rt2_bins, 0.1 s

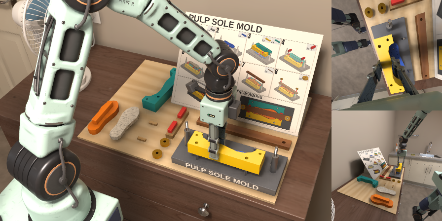R 376 -239 103, -1 1 -100, 100 -3 -1, 32. Base. Camera -317 -475 896, 65 36 -67, 42 -90 -8

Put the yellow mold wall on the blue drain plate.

0 128 128 126 128 128 128 212 128 128 128
